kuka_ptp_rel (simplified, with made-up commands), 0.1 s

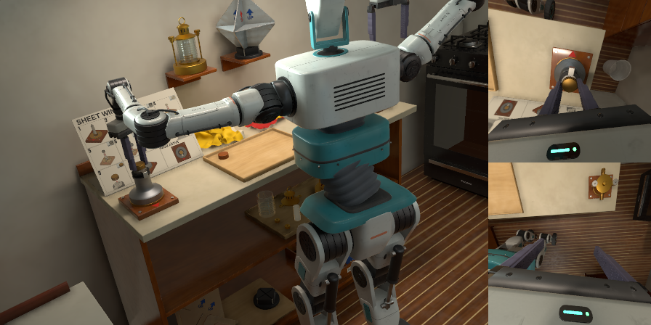R joints 7 120 23 104 -52 108 -155, 311 -401 1218, 0 0 -100, 0 -100 0, 128. L joints 43 91 -35 90 91 -99 -151, 361 573 1002, 0 0 -100, -49 87 0, 38. Torso joints 383. Base. Camera -1112 752 1648, 84 -31 -44, -40 -90 -13

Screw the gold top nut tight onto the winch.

L: GRIP(49.2)
